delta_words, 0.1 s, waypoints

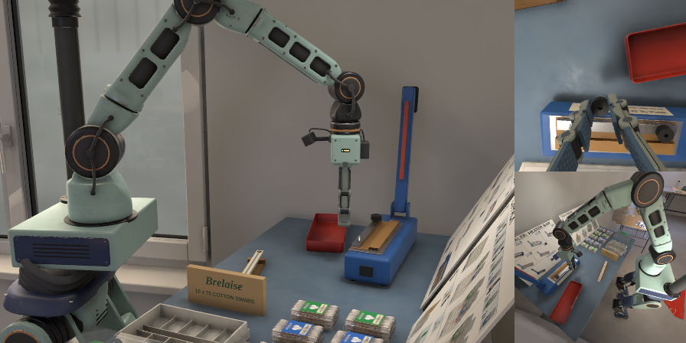R 187 349 1190, 0 100 0, 12 0 99, 24. Base. Camera 463, 0 20 98, 100 1 0

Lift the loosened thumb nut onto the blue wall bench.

R left 2 down 43 away 6 cw 18 close 11 B500500500
